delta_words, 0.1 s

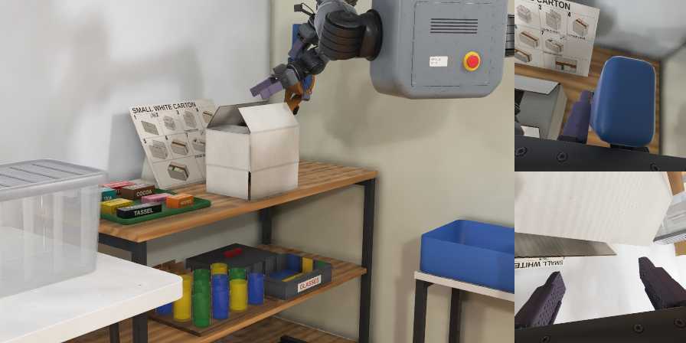R 10 228 2575, -84 47 -26, 30 -1 -96, 94. L 134 108 2763, -50 76 42, 62 -4 79, 26. Base. Camera 551, 0 19 98, 100 -1 0

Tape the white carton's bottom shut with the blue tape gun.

R left 4 down 2 away 5 cw 1 L away 1 tipaway 0 close 26 B500500500
